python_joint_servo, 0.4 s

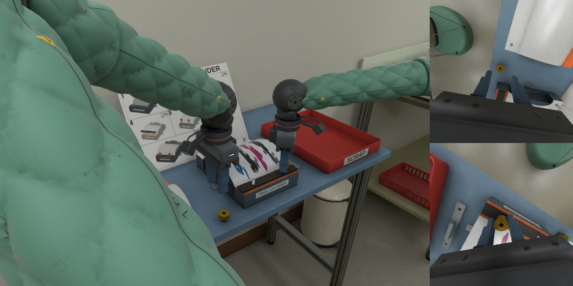R joints 112 57 -108 119 -79 86 -159, 663 -269 80, -1 0 -100, -63 77 0, 28. L joints 136 16 -130 111 -51 59 152, 660 -28 128, -1 0 -100, 100 -8 -1, 41. Torso joints 526. Base. Camera 150 355 597, 70 -52 -49, -60 -80 -2
right.servo_j([1.962, 0.996, -1.882, 2.082, -1.382, 1.494, -2.781])
right.gripper.move(0.028)
left.servo_j([2.377, 0.287, -2.269, 1.935, -0.886, 1.026, 2.656])
left.gripper.move(0.041)
torso.move(0.526)
base.move(0.000, 0.000, 0.000)

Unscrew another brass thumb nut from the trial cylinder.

right.servo_j([1.957, 0.997, -1.877, 2.081, -1.380, 1.489, -2.820])
right.gripper.move(0.015)
